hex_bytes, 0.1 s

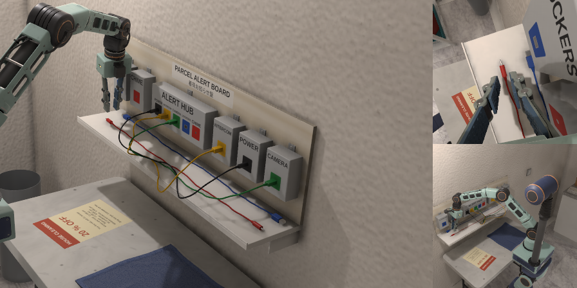R -289 763 1965, -8 98 20, 82 -5 56, 22. Base. Camera 835, 3 41 91, 100 -7 0

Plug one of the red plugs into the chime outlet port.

80F7FF86D800800800D77800800800
